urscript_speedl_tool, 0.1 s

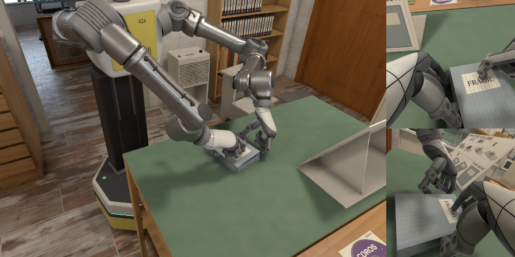R 130 595 683, 25 93 27, 97 -25 -5, 38, tips 13 14 127, 16 89 129, 7 47 80, -11 43 71. L 212 606 734, -49 87 -10, -67 -30 68, 26, tips 15 -21 122, 17 -80 124, 7 -47 80, -11 -43 71. Base. Camera 630, 1 58 81, 100 -2 0

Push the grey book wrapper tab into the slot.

speedl(in_tool([0.000, 0.000, 0.000, 0.00, 0.00, 0.00]), a=5) # right
rq_move(170) # right
set_thumb([0.000, 0.000, 0.000]) # right
set_index([0.001, -0.014, 0.002]) # right
set_middle([0.000, 0.000, 0.000]) # right
set_ring([0.000, 0.000, 0.000]) # right
speedl(in_tool([0.000, 0.000, 0.000, 0.00, 0.00, 0.00]), a=5) # left
rq_move(190) # left
set_thumb([0.000, 0.000, 0.000]) # left
set_index([0.000, 0.000, 0.000]) # left
set_middle([0.000, 0.000, 0.000]) # left
set_ring([0.000, 0.000, 0.000]) # left
set_base([0.000, 0.000, 0.00])
